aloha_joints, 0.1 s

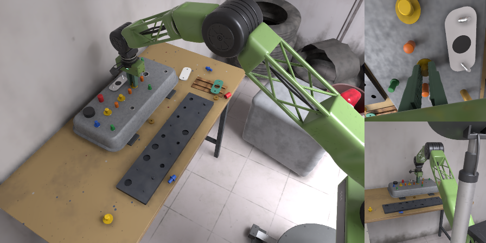R joints 15 58 63 0 58 -97, 1056 -260 89, 1 0 -100, 99 -14 1, 13. Torso joints 623. Camera 537 497 933, 23 -59 -77, -93 -36 0
[0.256, 1.015, 1.101, 0.004, 1.019, -1.685, 0.13, 0.623]

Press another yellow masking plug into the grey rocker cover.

[0.257, 1.014, 1.101, 0.010, 1.022, -1.688, 0.00, 0.623]
